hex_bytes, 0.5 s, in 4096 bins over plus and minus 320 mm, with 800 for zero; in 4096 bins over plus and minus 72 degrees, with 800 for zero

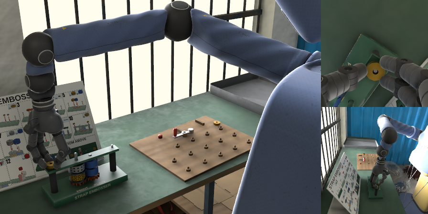R -333 627 1035, 0 100 -1, -90 1 43, 17, tips 0 -22 176, 15 17 178, -15 19 178. Camera 1581, 0 40 92, 100 0 0

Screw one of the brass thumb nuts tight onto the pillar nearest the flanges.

7FF7FB7FA8017F76EEDCB8007C881280084181280083180B
